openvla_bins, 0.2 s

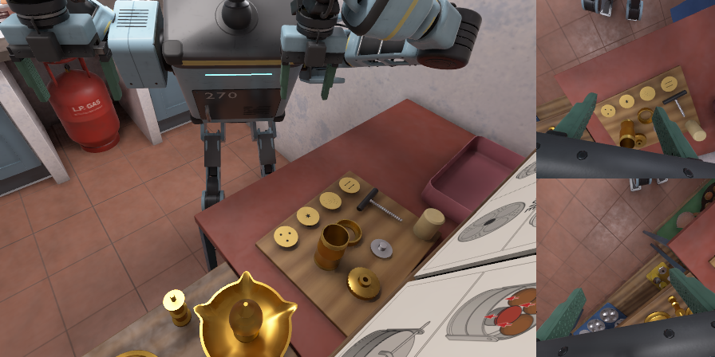R -327 -149 531, -5 68 74, 99 -5 11, 110. L 74 -175 621, -6 68 73, 100 0 8, 73. Base. Camera 628, 5 -68 -74

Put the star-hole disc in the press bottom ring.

128 128 128 128 128 128 255 134 168 136 127 138 136 162 128 128 128
